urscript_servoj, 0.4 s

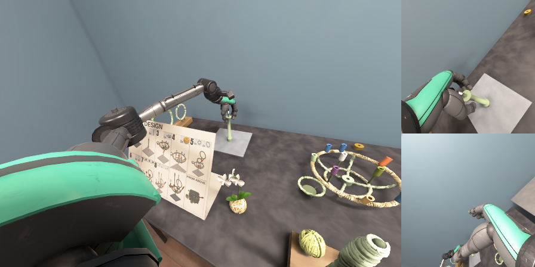R joints 35 63 19 121 -73 51 -99, 471 -223 535, 12 99 4, 99 -12 -5, 96, tips 15 -12 123, 21 106 124, 4 106 125, -13 107 122, -28 104 102. L joints 83 68 -68 74 80 -55 4, 632 469 153, 0 0 -100, -100 2 0, 31, tips 15 -24 123, 24 -69 125, 7 -71 124, -10 -40 61, -22 -40 55. Torso joints 181. Base. Head 48 28. Camera 152 68 521, 48 66 -57, 73 -67 -15
servoj([0.6143, 1.1003, 0.3255, 2.1046, -1.2678, 0.8931, -1.7340]) # right
rq_move(0) # right
set_thumb([0.015, -0.012, 0.123]) # right
set_index([0.021, 0.106, 0.124]) # right
set_middle([0.004, 0.106, 0.125]) # right
set_ring([-0.013, 0.107, 0.122]) # right
set_little([-0.028, 0.104, 0.102]) # right
servoj([1.4467, 1.1904, -1.1867, 1.2951, 1.3897, -0.9669, 0.0744]) # left
rq_move(173) # left
set_thumb([0.015, -0.024, 0.123]) # left
set_index([0.024, -0.069, 0.125]) # left
set_middle([0.007, -0.071, 0.124]) # left
set_ring([-0.010, -0.040, 0.061]) # left
set_little([-0.022, -0.040, 0.055]) # left
set_torso([0.181])
set_base([0.000, 0.000, 0.0000])
set_head([0.8429, 0.4809])

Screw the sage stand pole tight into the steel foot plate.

servoj([1.4538, 1.1997, -1.2066, 1.3673, 1.2170, -0.9934, 0.3941]) # left
rq_move(176) # left
set_thumb([0.015, -0.025, 0.124]) # left
set_index([0.023, -0.069, 0.125]) # left
set_middle([0.007, -0.069, 0.125]) # left
set_ring([-0.010, -0.040, 0.065]) # left
set_little([-0.021, -0.039, 0.060]) # left
set_head([0.8415, 0.4802])
